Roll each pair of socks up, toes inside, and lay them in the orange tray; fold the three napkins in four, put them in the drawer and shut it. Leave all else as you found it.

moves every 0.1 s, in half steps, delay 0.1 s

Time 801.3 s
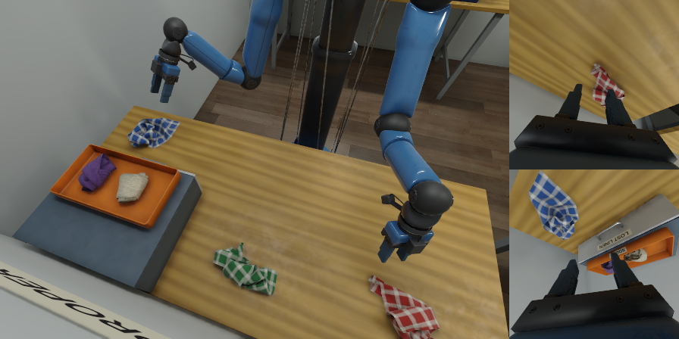C557 R409653430455581462565500424061e492661465 L589680292495595469599508508044e605650385

hold
R502502501502498501500
R498510506504494499497
R497520512507486498500
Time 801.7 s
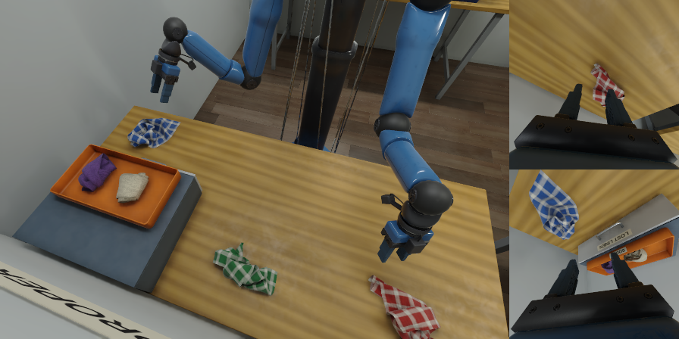C557 R410653430455581462565501424061e492661465 L589680292495595469599508508044e605650385

R495528517509480496500
R494536521511476497500
R496540522515472498497
R496542522515472498500
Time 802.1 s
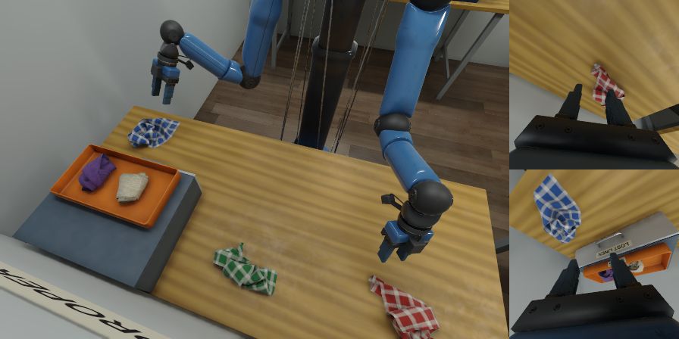C557 R409659434462584462575504434058e491661466 L589680292495595469599508508044e605650385

R495540524515472498500
R495540524515472498500
R495540524516472496496
R493542525516472496500
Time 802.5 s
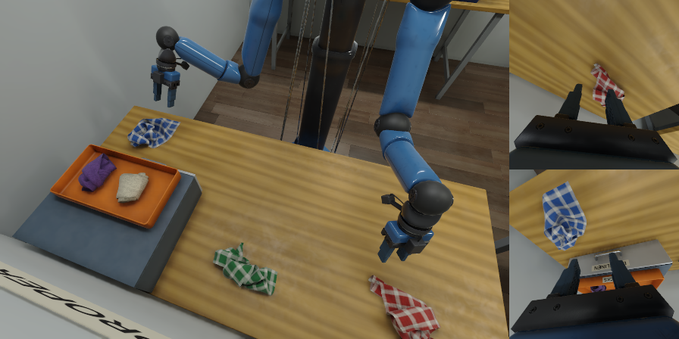C557 R408668439471589465588510453054e490660467 L589680292495595469599508508044e605650385

R493542525515472498500
R495540524515472498500
R495540524515472498496
R495540526518472497500
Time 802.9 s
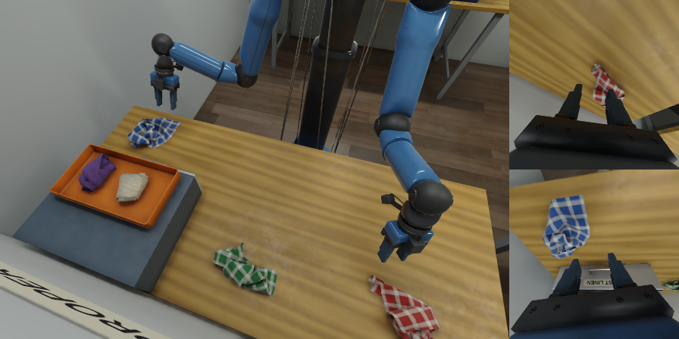C557 R406677444481593470596512474050e488660467 L589680292495595469599508508044e605650385

R495540526518472497500
R493540525516472496500
R495540526516472496496
R495540526516472496500
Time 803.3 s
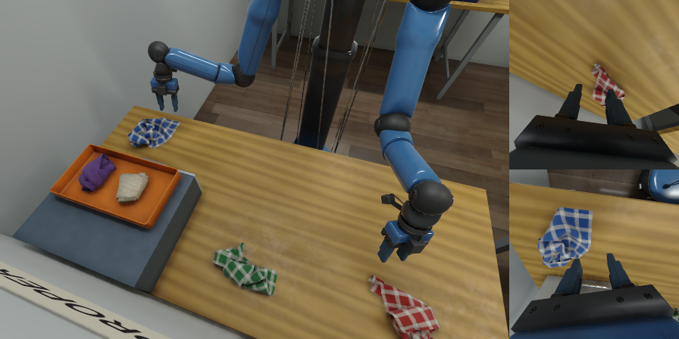C557 R405686449489597479599511497046e485659468 L589680292495595469599508508044e605650385

R493540525516472496500
R492540527516472496500
R495540526516472496496
R495540526516474496500
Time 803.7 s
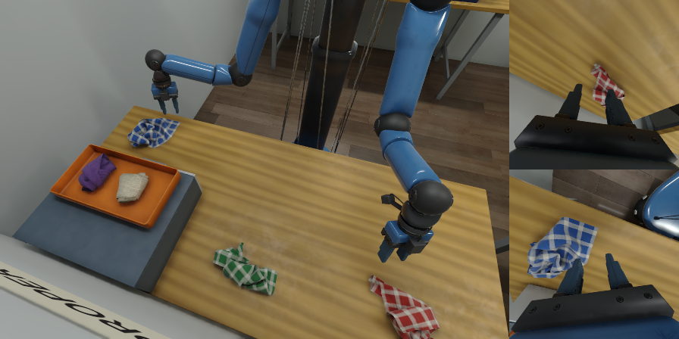C557 R403696455496599488598507520042e483658467 L589680292495595469599508508044e605650385

R493538523513476498500
R495538517511480497500
R496540513509486498500
R498542508504492499500
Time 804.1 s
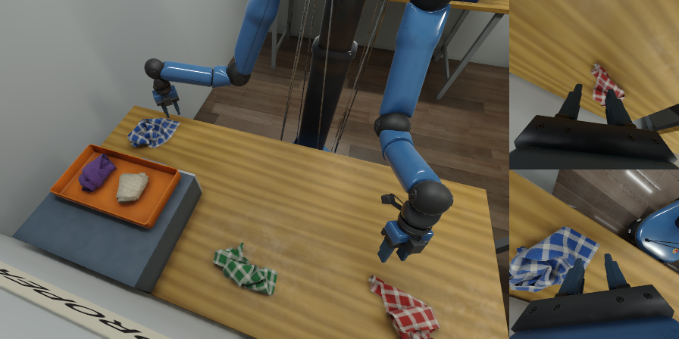C557 R402704460500600498592501538038e481658467 L589680292495595469599508508044e605650385

R499542502
R500538500
R500532500
R500522500
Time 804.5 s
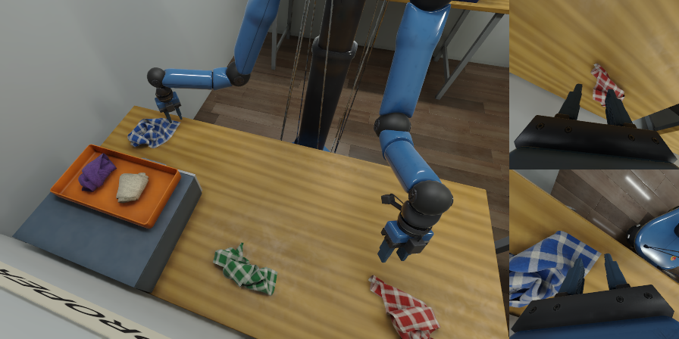C557 R402714461501600500591499541038e481658467 L589680292495595469599508508044e605650385

R500512500
hold
R502500501
R502500501
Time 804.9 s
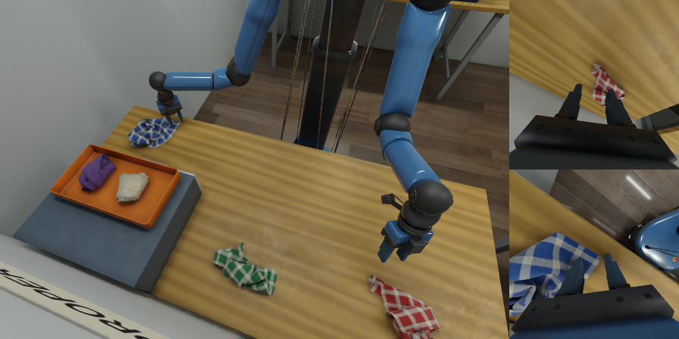C557 R402717461500600500591500541038e481658467 L589680292495595469599508508044e605650385

hold
hold
R500506500
R500512500
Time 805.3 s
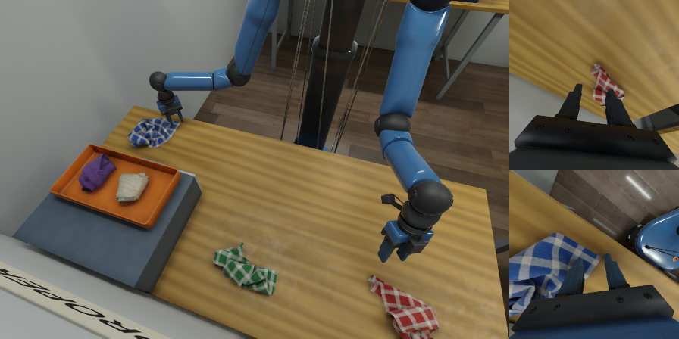C557 R402717461500600500591500541038e481658467 L589680292495595469599508508044e605650385

R500514500
R498512499
R500510500
R502508501500500500496
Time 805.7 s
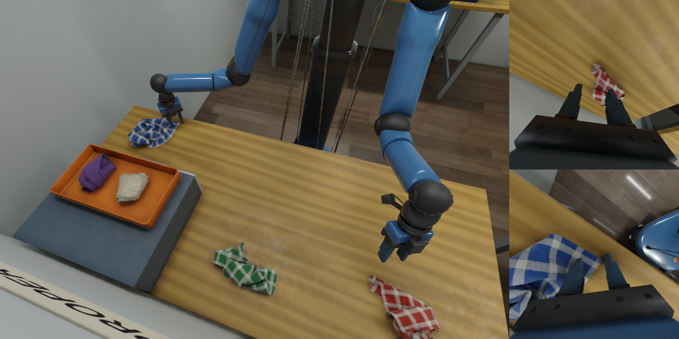C557 R402720461500600500591500541038e481658467 L589680292495595469599508508044e605650385

R500508500
R498506499501500498494
R496506499501500498495
R496506499501500498494
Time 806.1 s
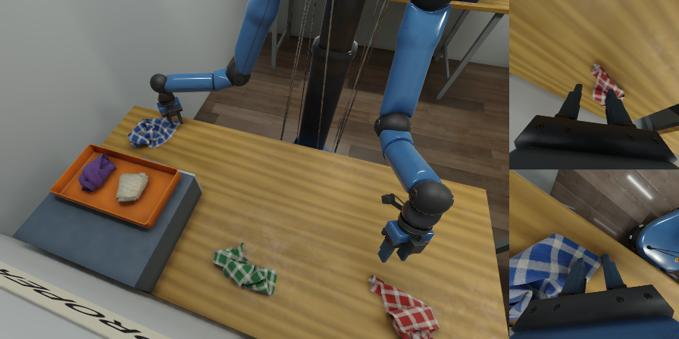C557 R401720461500600500591500541030e481658467 L589680292495595469599508508044e605650385

R498506499
R498506499500500500494
R494506498
R497506497501500498497
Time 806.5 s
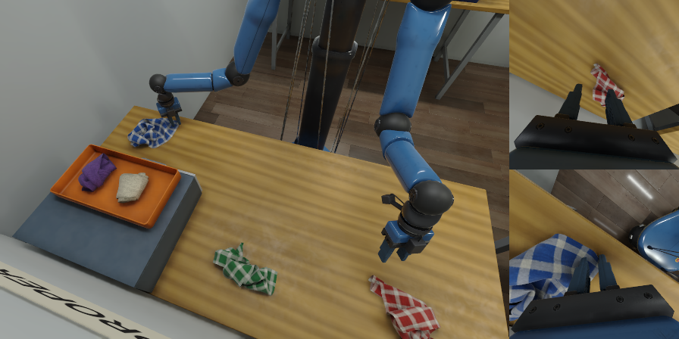C557 R400720460499600500591501541020e480657467 L589680292495595469599508508044e605650385

R495506496
R496506499500500500496
R496506499500500500500
R496506499501500498497
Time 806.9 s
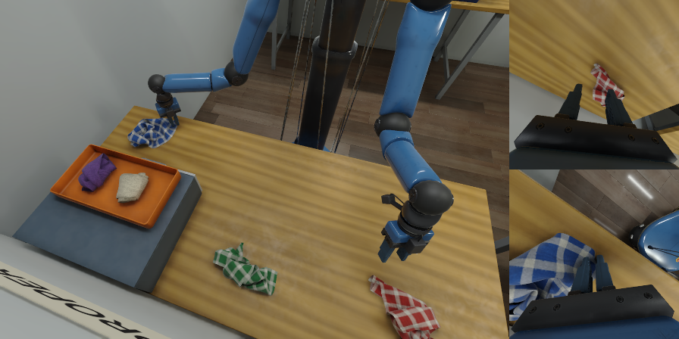C557 R399720460499600500591501541013e479657467 L589680292495595469599508508044e605650385

R494506498
R495506496500500500497
R497508497
R498508499500500500497
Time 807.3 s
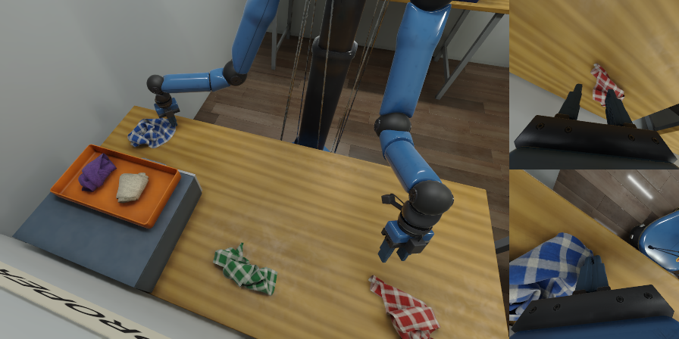C557 R398720459500600500591500541004e478656466 L589680292495595469599508508044e605650385

R498506499
hold
hold
R500508500
R500508500500500500504
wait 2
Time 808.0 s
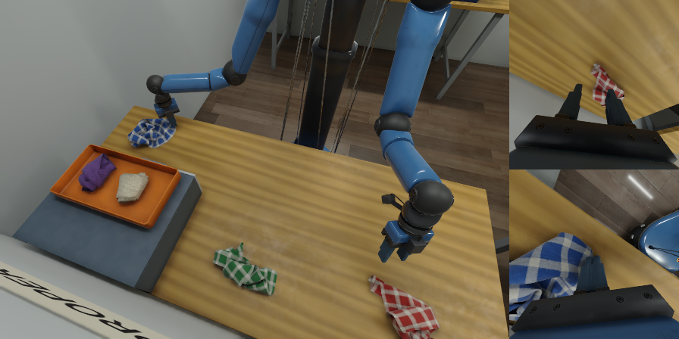C557 R398720459499600500591501541002e477656466 L589680292495595469599508508044e605650385

hold
hold
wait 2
R501502498 L497500503
R501494496 L494500507498502499500
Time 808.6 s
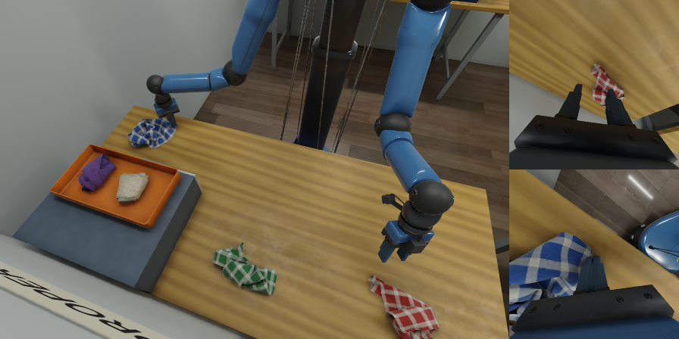C557 R398720459499600500591501541002e477656466 L589680292495595469599508508044e605650385

R500478494500502500500 L492498512498506501500
R500460494499504502500 L491498518496510501500
R503444490498504506500 L489500524493512502500
R504432487497504510500 L487502530493514502500
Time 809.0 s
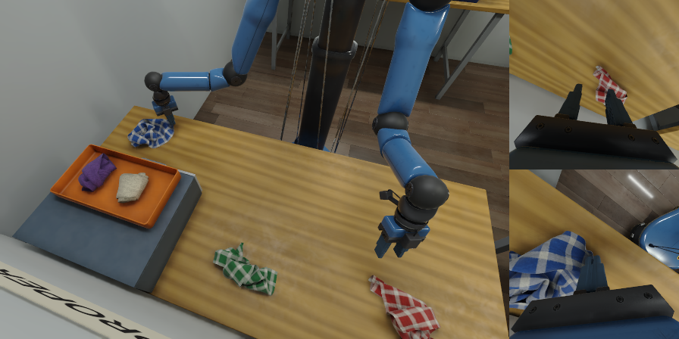C557 R398714458498600500592502539002e478657466 L587680295493594467600509503044e605652387

R506426481495506511500 L484500533493514502500
R509426476495508511500 L481500536493516504500
R517432470495512511500 L481500538493518504500
R524438461492516512500 L481500538491518504500
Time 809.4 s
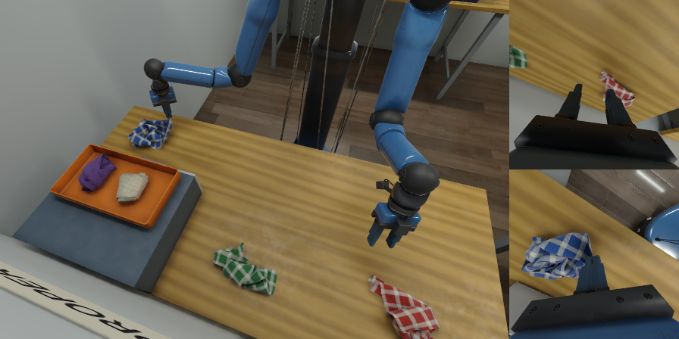C557 R400698453489599497593511534002e482658466 L583680303486592463599511491044e606656396

R534448454488518513500 L479502538491518504500
R540454447485520515500 L481502538491518504500
R546458442486522513500 L481500538493518504500
R549460439485522510500 L481500538493516502500
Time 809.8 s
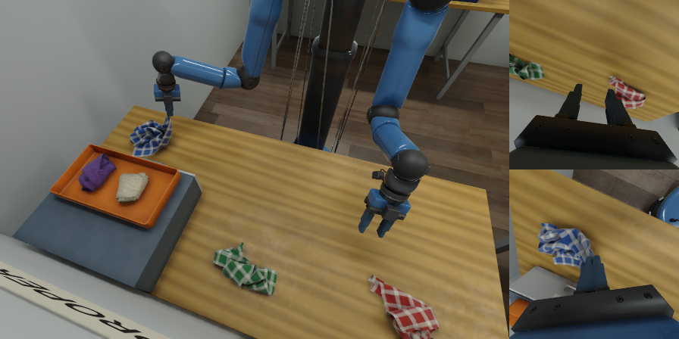C557 R407686442478597491595523519002e490660465 L579680311479589459596512476044e607659406

R549462439481522509500 L481500538491516502500
R547464439479522507500 L481500538491518504500
R549462439478522504500 L478500540491518504500
R549462439478522504500 L478500540493518504500
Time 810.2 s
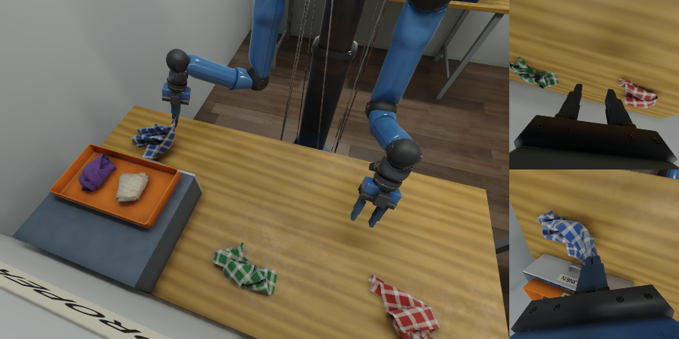C557 R418678429470594482595531499002e500662465 L574680320471585456592512463044e609662415

R548462441477520502500 L481500538493518504500
R549462439476520497500 L481500538491518504497
R551464440476518495500 L481500538491518504497
R553462440476518495500 L480500540493518504497
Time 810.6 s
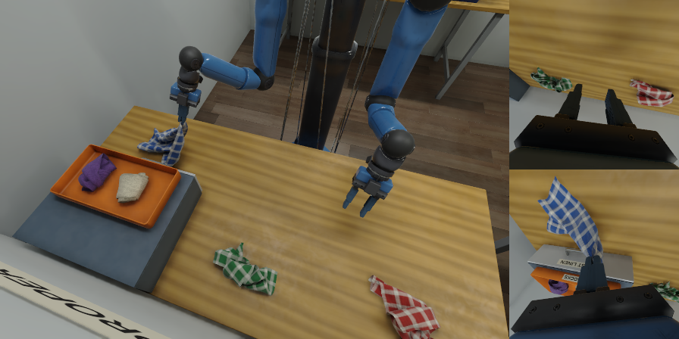C557 R429669416466589472593529478002e505663466 L570680328463582455586511450044e611663424

R552462442474516495500 L480500540491516502500
R554464443475514493500 L480500540491518502500
R556464443476514491500 L480500540491518504500
R556464443476514489500 L480500540493518504500
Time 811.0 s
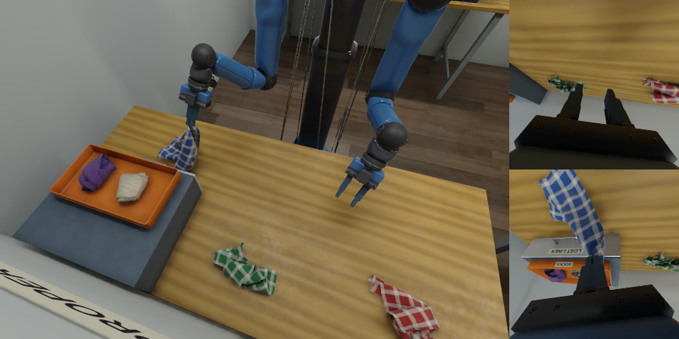C557 R441661403465585460591520463002e508663466 L566680337456578455578509438041e613663433

R555466445477512487500 L481500538493518504500
R556464443475512485500 L481500538491518504500
R556464443475510485500 L480500540491516504500
R555464445478510483500 L480498540493516504500
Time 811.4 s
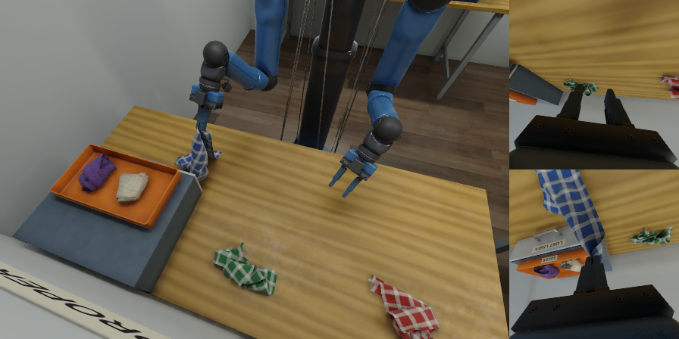C557 R453653390469580448588503452002e508663465 L561680345448574457569506428041e616662441

R555464445478510481500 L480500540493518504500
R555464445478510481500 L480500540491518504500
R559462446480508482500 L481500538491516502500
R559460448481506480500 L484500535493516502500
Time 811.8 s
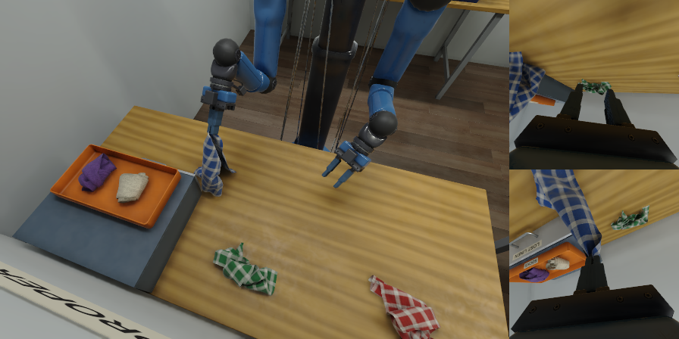C557 R466646378475575438583483446002e506662460 L557680354441570459559503419041e620661449

R560460451481506480500 L486500527495514503500
R561460453483506480500 L490500522495510503500
R561458455485504479500 L494498515
R561458455485504479500 L495500509498504499500
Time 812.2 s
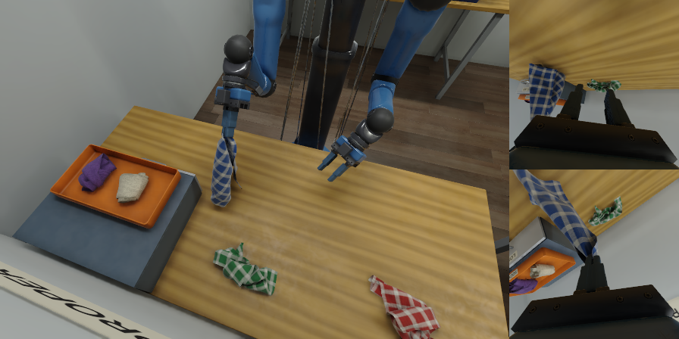C557 R479637368482569430576464446002e506661453 L554680360437567462552500414041e622660453

R563458456487504482500 L497500503500502500500
R562458457490504483500
R557460460492504483500
R550464462492504485500
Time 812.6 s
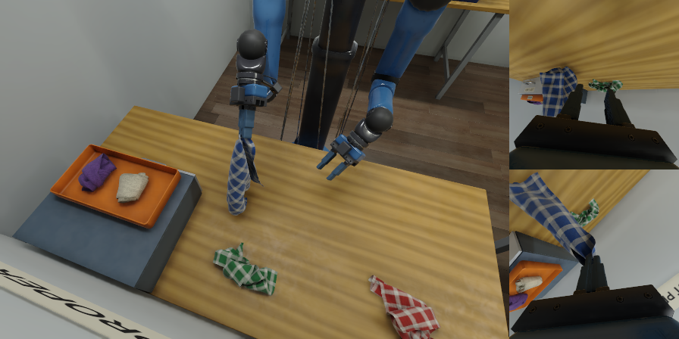C557 R493628358489565425568450447002e506659443 L553680361436567462551500414041e623660454

R544470469493504488500
R534476476496504491500
R523484486498502493500
R513490491497500495500
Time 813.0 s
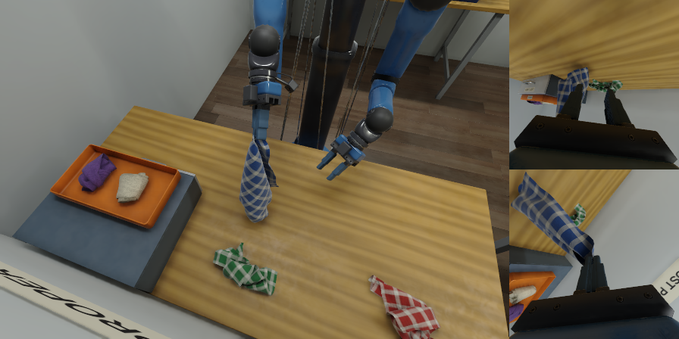C557 R501622352492563423562442447002e509656434 L553680361436567462551500414041e623660454

hold
hold
hold
hold
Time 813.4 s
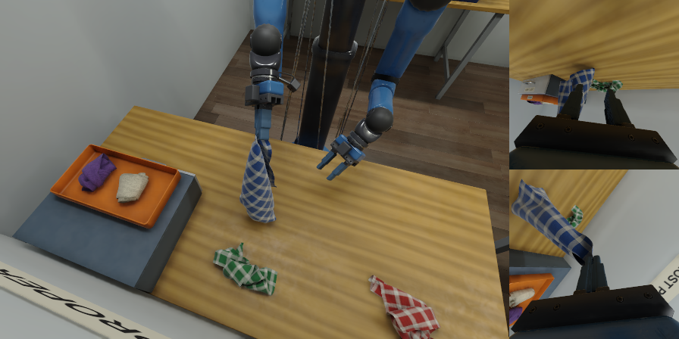C557 R502621351493562422561441447002e509655433 L553680361436567462551500414041e623660454

hold
hold
hold
hold
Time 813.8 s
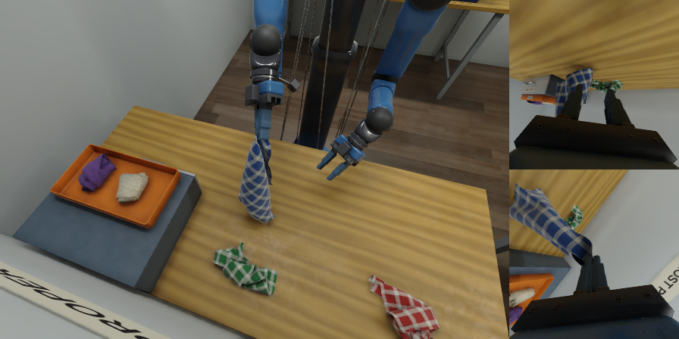C557 R502621351493562422561441447002e509655433 L553680361436567462551500414041e623660454

hold
hold
hold
hold
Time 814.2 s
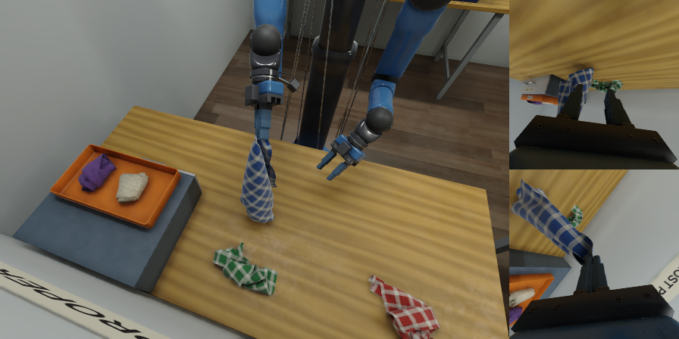C557 R502621351493562422561441447002e509655433 L553680361436567462551500414041e623660454

hold
hold
hold
hold
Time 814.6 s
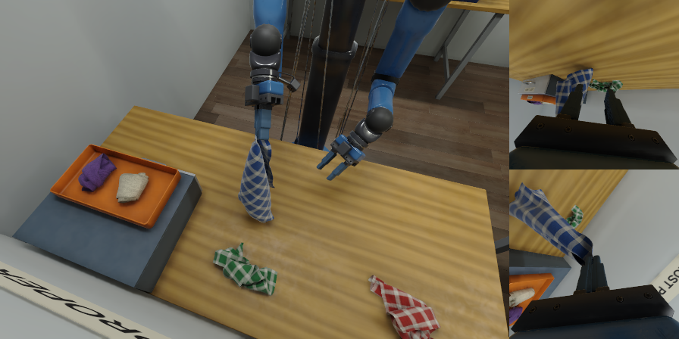C557 R502621351493562422561441447002e509655433 L553680361436567462551500414041e623660454

hold
hold
hold
hold
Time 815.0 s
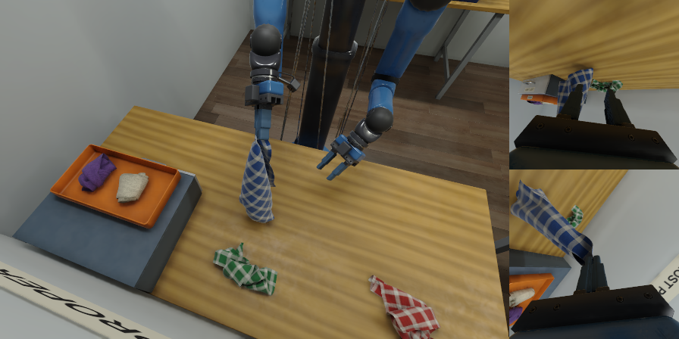C557 R502621351493562422561441447002e509655433 L553680361436567462551500414041e623660454

hold
hold
hold
hold
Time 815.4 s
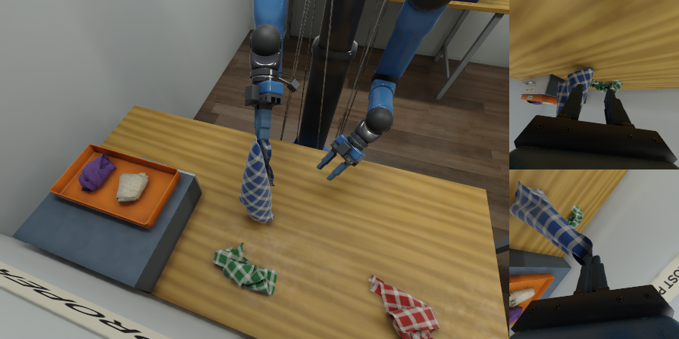C557 R502621351493562422561441447002e509655433 L553680361436567462551500414041e623660454

hold
hold
hold
hold
hold
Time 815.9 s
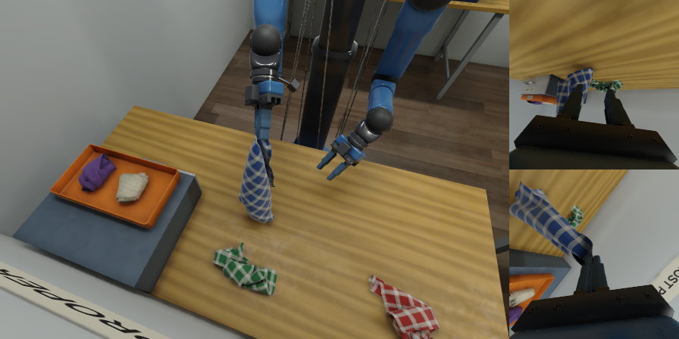C557 R502621351493562422561441447002e509655433 L553680361436567462551500414041e623660454

hold
hold
L496500501499504502500
L490502499498506506500
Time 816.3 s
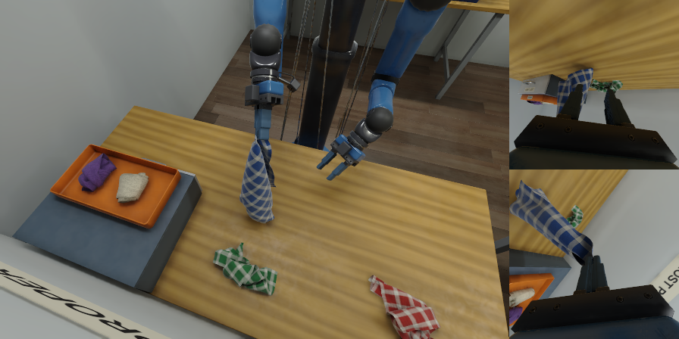C557 R502621351493562422561441447002e509655433 L553680361436567462551500414041e623660454

L480506496497512510500
L470508496499518512500
L462508495498522516500
L457510496497524518497
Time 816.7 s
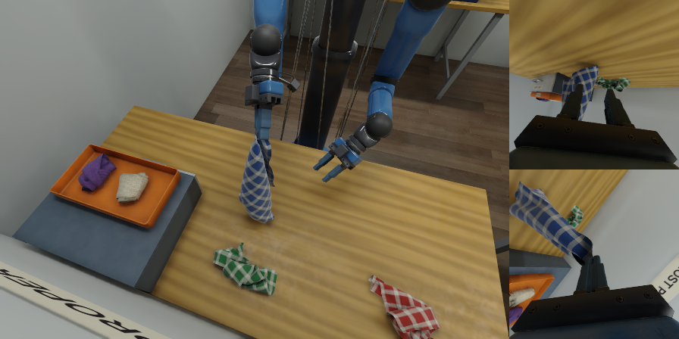C557 R502621351493562422561441447002e509655433 L549681360429562467543502410041e621660451

L456510496496526520500
R499498502 L456510496496526520500
L458510494494526519500
L459510497494526519500
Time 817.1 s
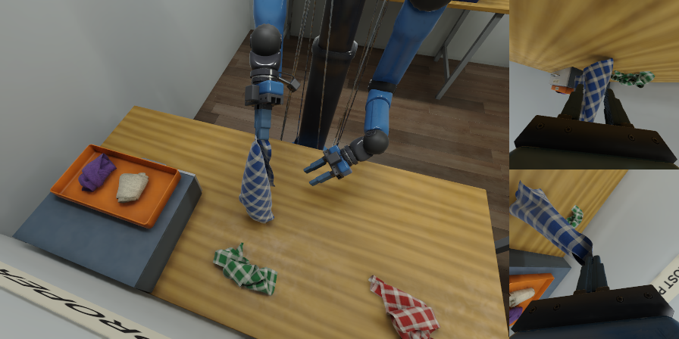C557 R502621351493562422561441447002e509655433 L539683359416550481525504403038e618662444

R500500500 L459510497497526518500
L459510497497526518500
R500500500501500498500 L459510497496526520500
L459510497497524518500
